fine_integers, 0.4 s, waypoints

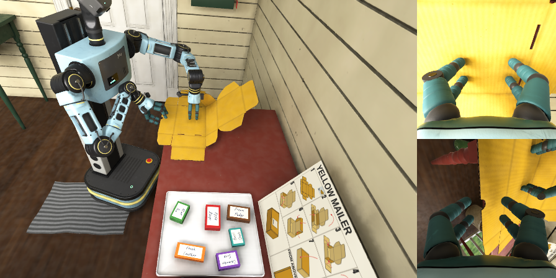R 322 17 795, 64 21 -74, 70 23 68, 49, tips 19 -33 131, 19 32 131, -19 33 131, -19 -32 131. L 467 124 797, 0 0 -100, -30 95 0, 71, tips 18 44 131, 19 -43 131, -19 -44 131, -19 44 131. Base. Camera 799 -848 1594, -17 70 -69, 95 30 8
32239,1749,79453,15205,20911,8111,4927,1859,-3299,13131,1857,3248,13147,-1857,3256,13121,-1857,-3228,13099,46731,12413,79675,4842,-31017,-12,7122,1834,4402,13125,1857,-4340,13105,-1857,-4386,13086,-1857,4420,13093,0,0,0

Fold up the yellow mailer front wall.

34645,2387,80171,15173,20816,8190,3955,1859,-2882,13132,1857,2845,13147,-1857,2853,13121,-1857,-2926,13099,46783,12469,78769,4787,-31083,-24,7405,1772,4326,13186,1857,-4739,13105,-1857,-4543,13094,-1857,4340,13097,1,-4,-1
